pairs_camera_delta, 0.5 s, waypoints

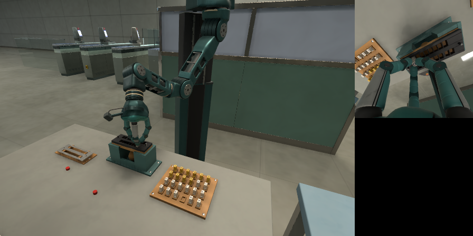R -148 82 652, -2 90 43, -10 -43 90, 9, tips 0 -13 152, 11 6 153, -11 7 153. Base. Camera 486, 2 -90 -43

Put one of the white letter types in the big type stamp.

position x=+0 y=+2 z=+1 grip=-9 thumb thumb_x=+0 thumb_y=+3 thumb_z=-1 index index_x=-4 index_y=-4 index_z=-3 middle middle_x=+3 middle_y=-3 middle_z=-2 | base forward=+0 left=+0 turn_left=+0.0
